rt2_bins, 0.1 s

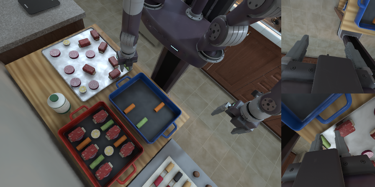R 312 -64 106, 0 0 -100, 90 -44 0, 34. L 216 445 231, 0 0 -100, 1 -100 0, 94. Base. Camera 638 256 774, -38 -21 -90, -72 67 15

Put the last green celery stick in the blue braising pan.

0 123 120 127 128 128 142 163 128 128 128 128 128 128 0 128 128 128
